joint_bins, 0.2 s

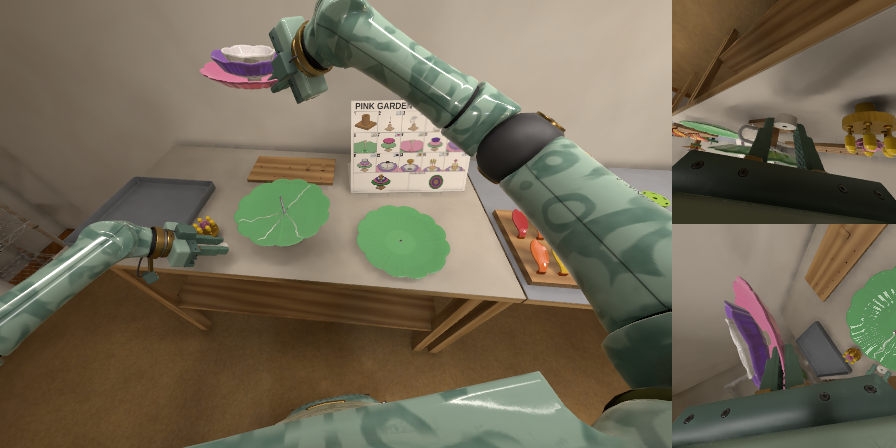R joints 91 15 -63 77 78 -67 131, 668 26 391, 67 54 -51, -41 -30 -86, 4. L joints 40 52 -45 91 107 -59 150, 528 237 59, 34 -63 -70, 87 49 -1, 28. Torso joints 367. Base. Camera 134 -12 551, 65 -11 -76, -16 -99 0

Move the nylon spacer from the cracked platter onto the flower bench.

128 128 128 128 128 128 128 0 122 124 129 120 127 134 116 44 128 128 128 128
